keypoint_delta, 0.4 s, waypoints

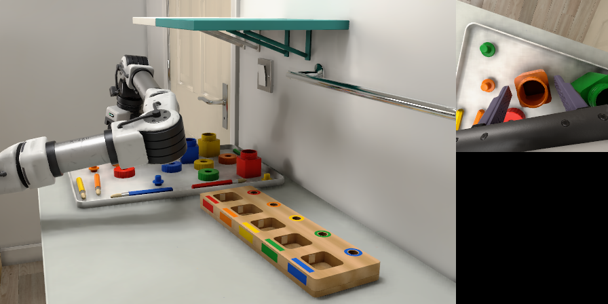R -278 352 1340, -21 97 15, 61 0 79, 71. Base. Camera 402, 0 26 97, 100 -1 0

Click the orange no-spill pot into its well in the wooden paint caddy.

R500505500518500523482500477 B500500500
